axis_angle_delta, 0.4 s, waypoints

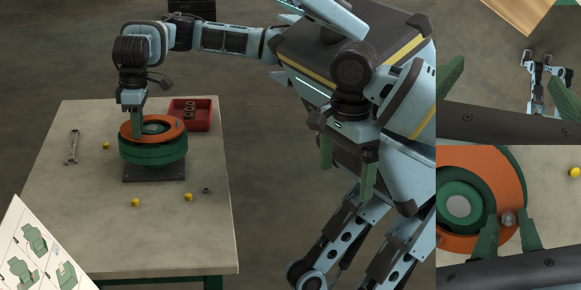R 550 -207 135, 0 0 -100, 49 87 0, 25. L 361 393 250, 0 0 -100, 0 -100 0, 110. Base. Camera 993 1224 817, -38 -82 -44, -90 43 -2

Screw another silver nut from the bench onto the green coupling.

right position: 0.0 0.0 0.0; rotation: 0.00 0.00 1.00 39.2
left position: 0.0 -0.1 0.0; rotation: 0.10 0.99 -0.05 0.1
base: 0.0 0.0 0.0
